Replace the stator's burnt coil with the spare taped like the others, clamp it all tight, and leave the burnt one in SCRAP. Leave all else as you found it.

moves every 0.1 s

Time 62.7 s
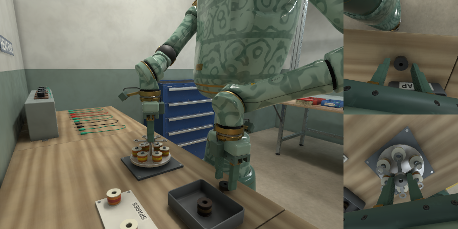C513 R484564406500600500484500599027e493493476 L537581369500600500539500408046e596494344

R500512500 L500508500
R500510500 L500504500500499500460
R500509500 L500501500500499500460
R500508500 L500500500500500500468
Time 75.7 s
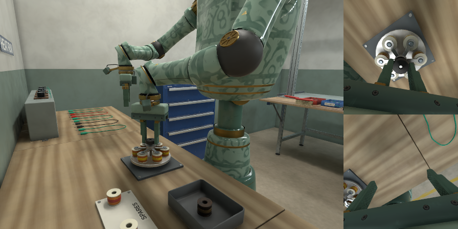C513 R451545469500600500483500599109e480482534 L483566405500600500405500532031e535498356

L500500499499561500500
L500500499500561500500
L500500499500561500500
L500500499499561501500
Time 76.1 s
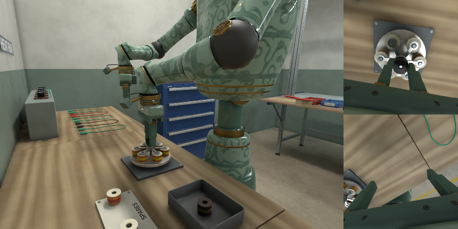C513 R451545469500600500483500599109e480482534 L483566405500600500464500593031e531494354

L500500499499560501500
L499500499500560500500
L499500499500561500500
L499500500500561500500
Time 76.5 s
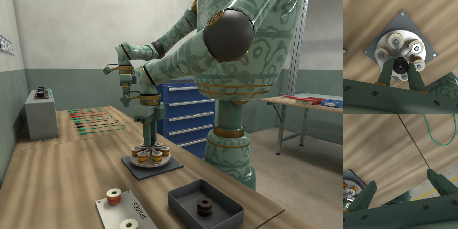C513 R451545469500600500483500599109e480482534 L483566404500600501548499588031e527490352

L500500500500561500500e495495498
L500500500500557501500
L500500500500537501500
hold
